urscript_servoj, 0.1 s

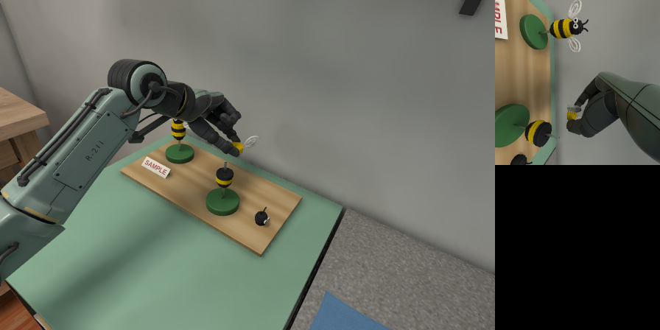R joints -6 34 87 -13 -66 -47, 839 1 150, 43 -60 -68, 82 58 1, 18, tips 20 28 149, 21 78 150, 8 53 86, -13 48 76. Torso joints 644. Base. Camera 403 -323 495, 68 43 -60, 60 -79 11
servoj([-0.0978, 0.5981, 1.5219, -0.2325, -1.1438, -0.8182])
rq_move(215)
set_thumb([0.020, 0.028, 0.149])
set_index([0.021, 0.078, 0.150])
set_middle([0.008, 0.053, 0.086])
set_ring([-0.013, 0.048, 0.076])
set_torso([0.644])
set_base([0.000, 0.000, 0.0000])

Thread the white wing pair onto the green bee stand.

servoj([-0.0507, 0.5533, 1.6617, -0.0898, -1.2262, -0.9701])
rq_move(221)
set_thumb([0.020, 0.030, 0.148])
set_index([0.021, 0.076, 0.150])
set_middle([0.008, 0.053, 0.087])
set_base([0.000, 0.000, 0.0001])
